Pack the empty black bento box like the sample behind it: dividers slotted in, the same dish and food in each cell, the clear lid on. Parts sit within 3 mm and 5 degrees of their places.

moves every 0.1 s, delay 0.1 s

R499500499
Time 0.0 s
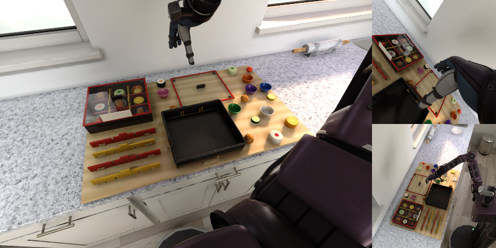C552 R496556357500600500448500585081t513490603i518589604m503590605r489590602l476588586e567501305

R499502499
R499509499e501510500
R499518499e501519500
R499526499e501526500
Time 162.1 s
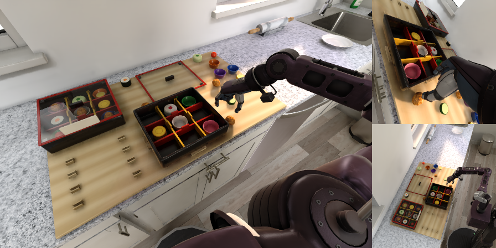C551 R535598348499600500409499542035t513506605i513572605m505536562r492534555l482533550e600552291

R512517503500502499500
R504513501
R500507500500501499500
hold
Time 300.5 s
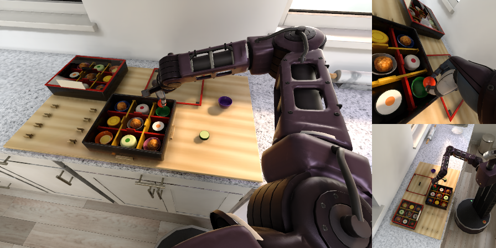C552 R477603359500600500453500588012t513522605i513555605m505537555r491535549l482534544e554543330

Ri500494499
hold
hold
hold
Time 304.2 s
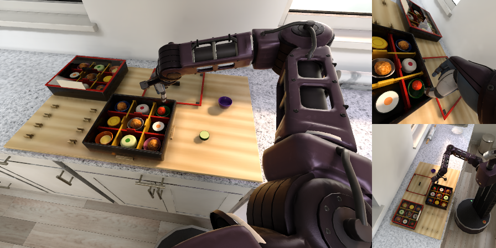C552 R477596359500600500454500589019t512517605i512561605m505536562r491534555l482533550e555540330

R497502500500519499500t500505500i500495500e481493504
R497502499501520500500t500505500i500495500e480487503
R498503499501520500500i500494500e480485502
R498503499500521500500t500505500i501494500e478486502
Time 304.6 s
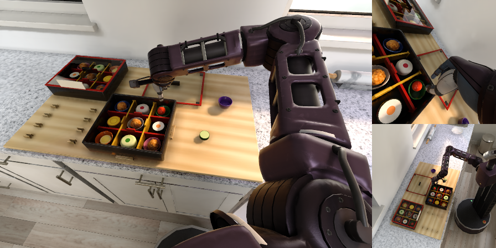C552 R476597360500600500476500597008t512524605i513555606m506536562r491534555l482533550e548538331

R498504500500521500500t500505500i501494500e476487501
R498504500500521500500t500505500i501494500e476489501
R499505499500520499500t500505500i500494500e475489500
R499505499500521499500t500505500i501494500e475488499
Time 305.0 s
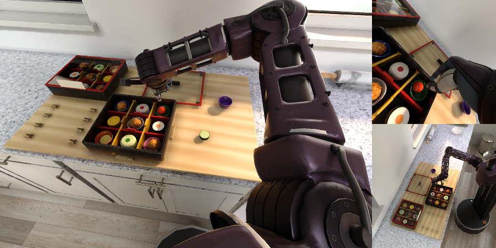C552 R476599360500600500504500600000t513530605i514548606m505536562r491534555l482533550e539532332

R499506499501521500500t500506500e474489498
R499506499501521500500t500505498i501494498e475493498
R499506499500520500500t501508497i501491497m500500498r500500498l501500498e476494498
R499506499500518500500t501505498i501493498m500500497e478494497
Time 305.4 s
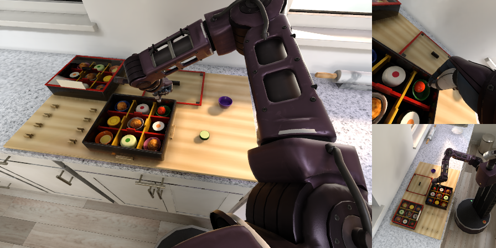C552 R476601360500600500532500595000t513534605i514544606m505536562r491534555l482533550e530528331

R499504499500515500500i501494498r500500497l501500498e481494497
R499503498500510500500m500500498l500500498e486495497
R500501498500506499500i501496498m500500498r500501498
Rt500504499i500499500m500500499r500501499
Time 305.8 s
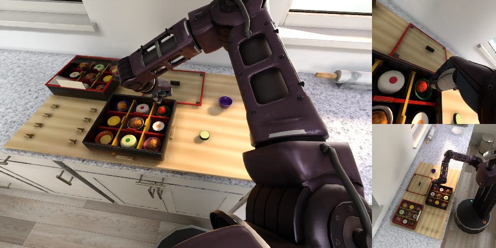C552 R475603360500600500550500586000t512533605i514542605m506536559r492534553l482533547e522527330

R500499499500501500500t500503499i500501500m500500501r500500501l500500501
Rt500504499i500500499m500500502r500500502l500500502
Rt501506498i501497499
Rt500504499i500499500
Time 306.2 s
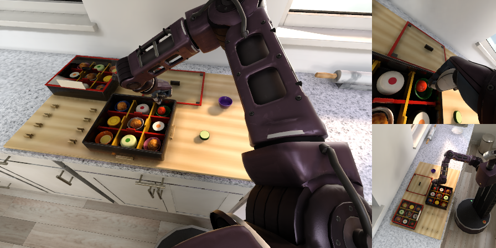C552 R475603360500600500552500585000t512533605i515542605m506536559r492534553l482533548e521526330

Ri500501500m500500501
Rt500506498i500498499
Rt501506498i501496499m500500499r500500499l501500499
Rt501503499i500499500m500500499
Rm500501500r500499500l501500500
Rt501506498i501497499m500501500r500500499
R500503499i501496498m500500499l500500499e496498499
R500509500m500500498e491497498
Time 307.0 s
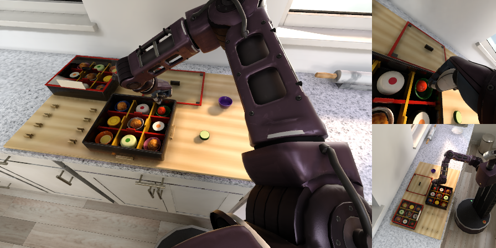C552 R475603360500600500552500585000t512534605i515543606m505537560r492534553l483533548e522526330

R500513500501500500500r500500499e490498498
R500513500l500501499
R500510499i500496499m500500499r500501499
R500508499
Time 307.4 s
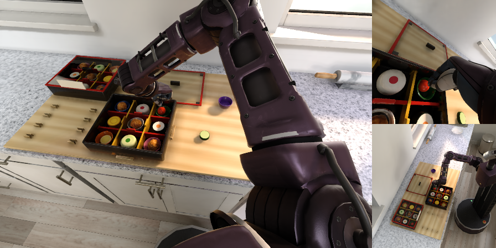C552 R476608361500600500552500585000t512535604i515543605m506537558r492534552l482533547e519526330

R499505499
R499504499
R500503499t501504498
R500502499
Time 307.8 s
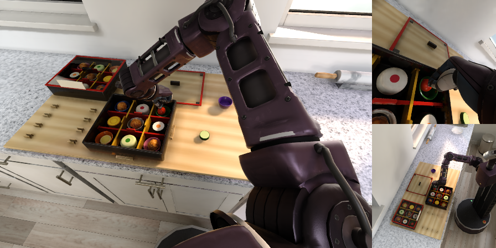C552 R475610361500600500552500585000t512535604i515543606m506537557r492535551l482534546e518528330

Rt501506498i501494498
Rt501507498i501493497m500500499r500500499l500500499
Rt501508498m500500498r500500498
Rl500500499
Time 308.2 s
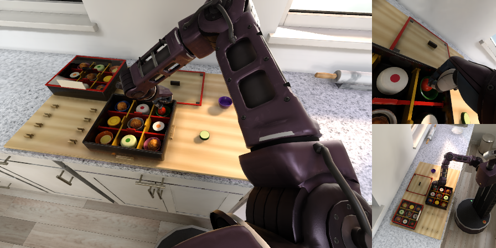C552 R476611361500600500552500585000t512535604i515543605m506537557r492535551l482534546e518528330

Ri500493498
Rl500500499
hold
Rt502508498i501492497
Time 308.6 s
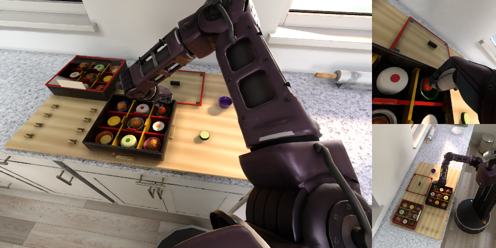C552 R476611361500600500552500585000t512535604i515543606m506537555r492535549l482534545e518528330

R501500498
R502500497
R502500497
R502501497
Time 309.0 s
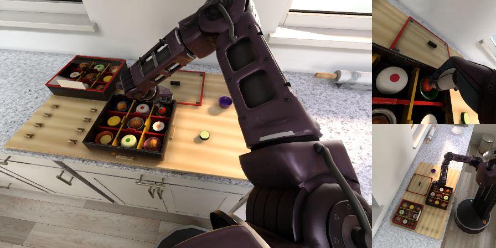C552 R476611361500600500552500585000t512535605i515543605m506537555r492535549l482534544e518528330

R502501497
R502501497t501508497
R502501497
R502501497i501490496
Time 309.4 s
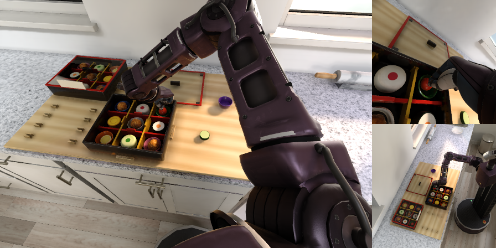C551 R477611360500600500552499585000t512535605i515543605m506537555r492535549l482534544e519528330

R502501497
R502501497
R502501497
R502501497
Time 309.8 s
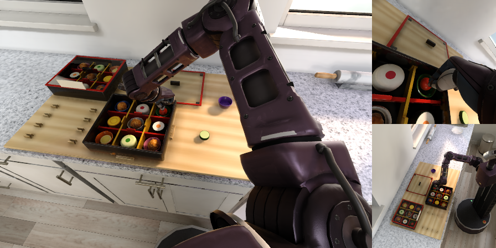C551 R478611360500600501552499585000t511535605i514542605m506537555r492535549l482534544e520528330

R501501497
R501501497i501493497
hold
hold
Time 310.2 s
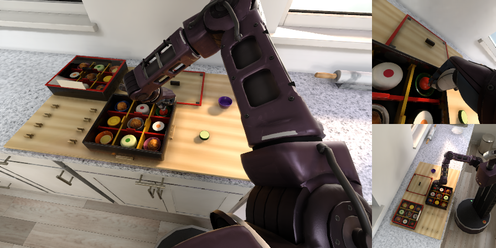C551 R478611359500600501552499585000t511535605i514542605m506537555r492535549l482534544e520527330

R499499498
R499498498
R499496499
R499493499t502508498i501493498
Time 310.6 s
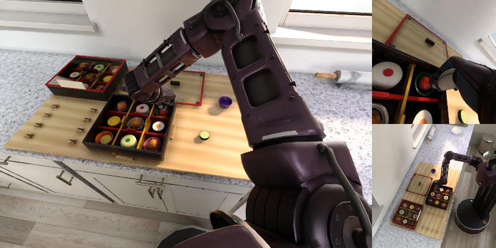C552 R479611359500600500552499585000t511535604i514543605m506537555r492535549l482534544e520527330

R500489499i501492498
R500487498
R500487498t502507498i501493498
R499487499t502506498m500500501r500500501l501500501e501491497
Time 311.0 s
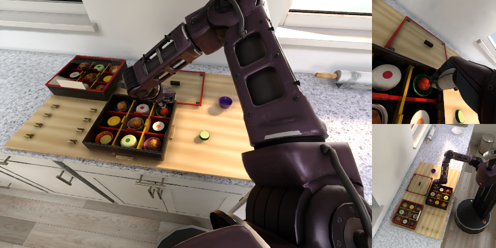C552 R479607359500600500552500585000t511535605i514543605m506537555r492535549l482534544e522525330

R499491499i501494498
Rt502504499i501496499m500500502r500500502l501500502
Ri500497499m500500503r500499503l500499502
Rt502504499i501498499m500500503l500499502
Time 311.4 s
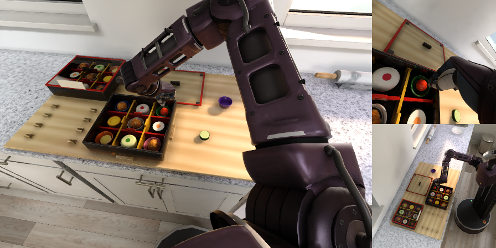C552 R479604359500600500552500585000t511534605i514542605m506537556r492535550l482534546e522523329

hold
Rm500500501l500500501
Rt501502499i500501500m500500502r500500501l500500501
Rr500500502l500500502
Rm500500502
hold
Rt501504499i500501500
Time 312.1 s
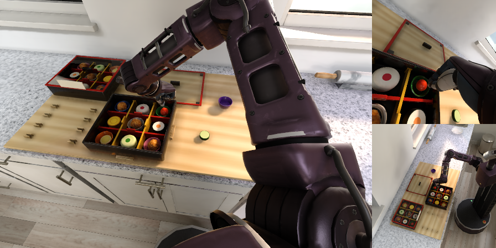C552 R479604359500600500552500585000t511533605i515542605m506537562r492534555l482533549e522523329

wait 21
Rm500500499
hold
Ri500500499
hold
hold
Rt501503499i500501500
hold
Rm500500501
hold
Rt501504499
hold
hold
Rm500500499
hold
hold
Rt501503499
hold
hold
Rt501504499
Rl500500499
Rr500500499
hold
hold
hold
hold
hold
hold
hold
Rt501504498
Ri501500499
Rt501505498i501498499m500500499
R500500499500499500500m500500498r500500499l501500499
R503501499500495500500t501504499i500500499m500500498r500501498
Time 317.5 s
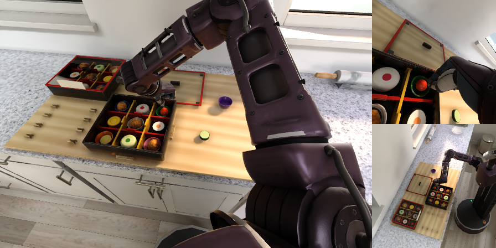C552 R479604359500600500552500585000t511533604i516541605m506537560r492534554l482533549e522523329

R506503500500489500500i500501500
R509505501500484500500t501504499r499500500
R510506501500481500500t501504499m500500501r500500501
R510507501500480500500
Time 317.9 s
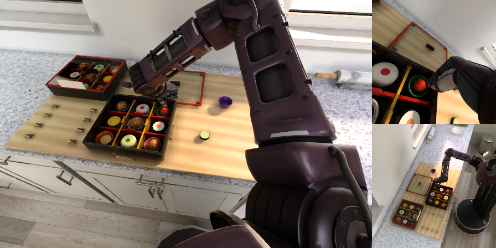C552 R481606359500600500539500592000t511533604i516541605m506537559r492534552l482533548e526523329

R508507500500482500500t501503499
R505510500500488500500i500502500l500500501e516511503
R502512499e509514504
R500512499t501504499i500501500
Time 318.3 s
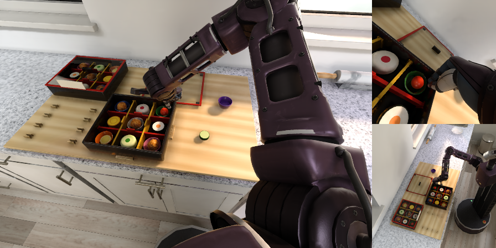C552 R484609360500600500519500598000t511533604i516541605m506537560r492534553l482533548e534525330

R499507499
R498504499l500500499
R498502498
R497501498
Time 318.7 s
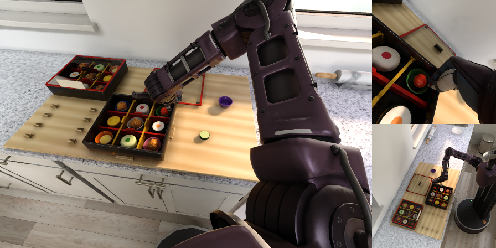C552 R484612360500600500519500598000t511533604i516541605m506537560r492535553l482533548e534528331

R497500499
R497500499
R498500499
R498500498
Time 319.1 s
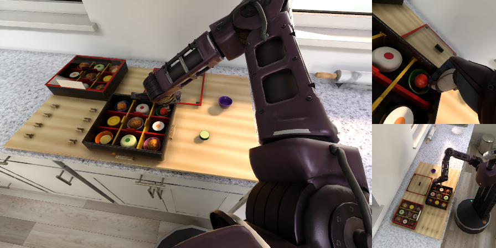C552 R483612360500600500519500598000t511533604i516541605m506537560r492535553l482533548e533529331

R498500499
R498500499
Ri500501500
hold
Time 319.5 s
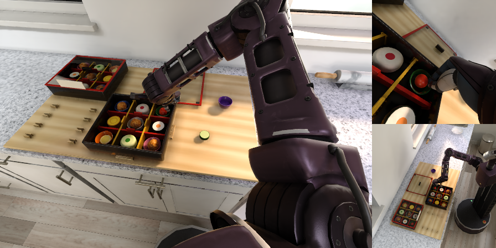C552 R482613360500600500519500598000t511533604i516541605m506537560r492535553l482533548e532529331

hold
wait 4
R501499499
R502498499
R502497499
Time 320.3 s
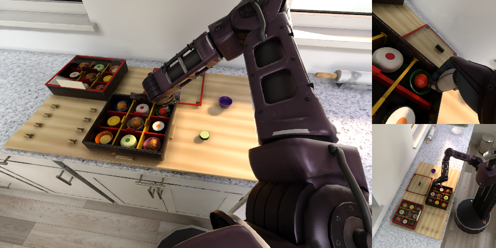C552 R482613360500600500519500598000t511533604i516541605m506537560r492535553l482533548e533529331

R502495498
R501493498t501503499
R500488498
R498483499
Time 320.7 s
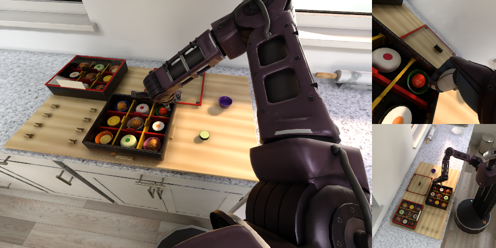C552 R483611360500600500519500598000t511533604i516541605m506537560r492535553l482533548e534528331

R497478500
R495477502
R495476504
R496479505e501488496
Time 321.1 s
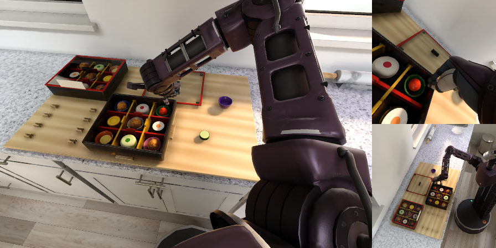C552 R482603361500600500519500598000t511533604i516541605m506537560r492535553l482533548e535524330

R498484504
R499490502
hold
R499498500
